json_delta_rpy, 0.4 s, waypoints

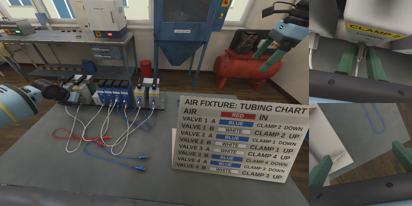R 622 -363 1190, 6 17 -98, 95 -31 0, 110. L 609 486 913, 52 -1 -85, -1 -100 0, 23. Base. Head 5 44. Camera 169 7 1369, 72 6 -69, 9 -100 0

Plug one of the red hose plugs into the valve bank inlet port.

{"right": {"position": {"x": -0.3, "y": -0.1, "z": 0.3}}, "left": {"position": {"x": -3.8, "y": 0.0, "z": 6.8}, "grip": 0.24}, "base": {"forward": 0.1, "left": 0.1, "turn_left": 0.0}, "head": {"pan": 0.1, "tilt": -0.1}}
